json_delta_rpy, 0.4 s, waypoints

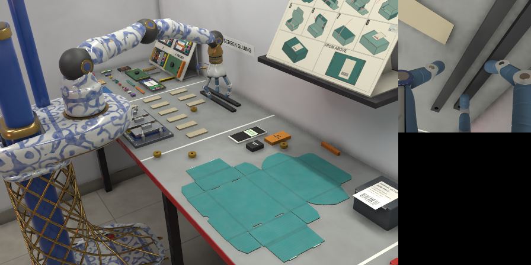R 682 146 40, 0 1 -100, 100 3 0, 70, tips 0 -43 146, 37 21 146, -37 22 145. Base. Camera -217 -1439 808, 39 79 -47, 87 -48 -7

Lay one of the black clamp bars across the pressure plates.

{"arm": {"position": {"x": -10.3, "y": -0.3, "z": -25.0}, "rotation": {"roll": -0.7, "pitch": 0.1, "yaw": 0.0}, "thumb": {"thumb_x": 0.0, "thumb_y": 0.0, "thumb_z": -0.1}, "index": {"index_x": 0.4, "index_y": 0.1, "index_z": 0.3}, "middle": {"middle_x": -0.4, "middle_y": -0.4, "middle_z": 0.1}}, "base": {"forward": -0.1, "left": 0.0, "turn_left": 0.0}}
